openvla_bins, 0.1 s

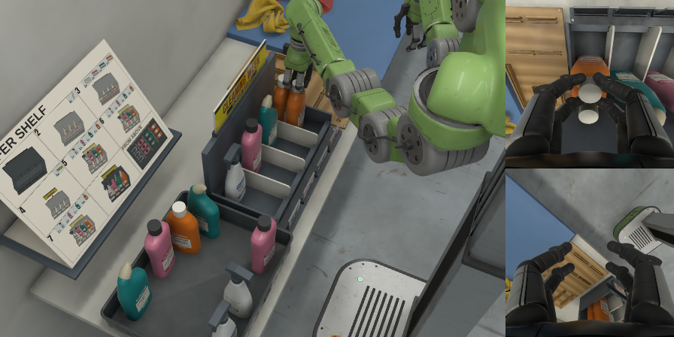R 473 -390 1688, 0 61 79, 33 75 -58, 50, tips 18 -33 146, 18 33 147, -18 33 147, -18 -33 146. L 128 -239 1603, 0 60 80, -44 72 -54, 8, tips 20 11 146, 18 -13 146, -18 -9 145, -18 10 145. Base. Camera 1311, 0 -61 -79

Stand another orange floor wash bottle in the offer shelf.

128 128 128 128 128 128 101 128 128 128 128 128 128 128 128 128 128 128 128 128 127 127 128 128 128 95 128 133 129 128 123 129 128 123 129 128 133 129 128 128 128
